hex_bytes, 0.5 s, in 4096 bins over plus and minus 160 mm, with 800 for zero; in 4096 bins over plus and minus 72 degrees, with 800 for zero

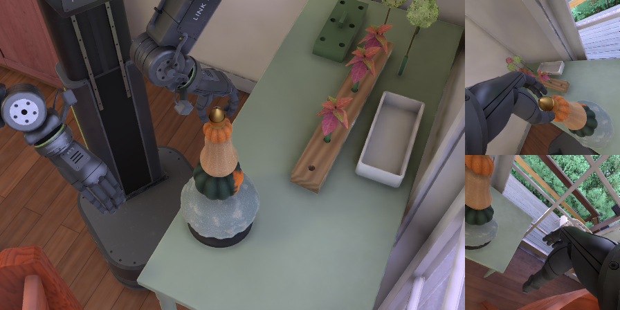R -240 805 496, 0 100 1, 84 0 -55, 81, tips 13 -10 103, 18 89 104, 3 89 105, -11 91 102, -24 88 86. L -26 761 635, 0 100 -1, -88 0 -47, 35, tips 12 -15 105, 20 -63 105, 5 -63 105, -9 -34 55, -18 -33 50. Base. Camera 1179, 0 82 58, 100 0 0

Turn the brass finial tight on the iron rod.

8017FB7FE8008008000008008008008008008008008008008008008008008008008057FF8038027FF825A6D8017C2800801844800800834801800800800800800800800800800
